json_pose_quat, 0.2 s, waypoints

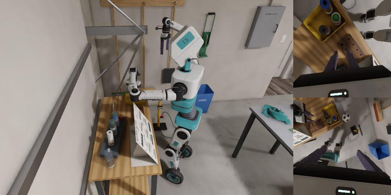R 329 -188 542, 0 0 -100, 0 -100 0, 128. L 486 137 177, -1 1 -100, -100 -4 1, 36. Base. Camera -220 1298 1105, 36 -74 -57, -89 -45 1
{"right": {"position": [0.329, -0.188, 0.542], "rotation": [0.000, -1.000, 0.001, 0.000], "gripper": 0.128}, "left": {"position": [0.486, 0.137, 0.177], "rotation": [0.000, 0.721, -0.693, -0.006], "gripper": 0.036}, "base": [0.000, 0.000, 0.000]}

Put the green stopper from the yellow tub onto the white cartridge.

{"right": {"position": [0.329, -0.189, 0.541]}, "left": {"position": [0.493, 0.080, 0.165], "rotation": [0.001, 0.596, -0.803, -0.002]}}
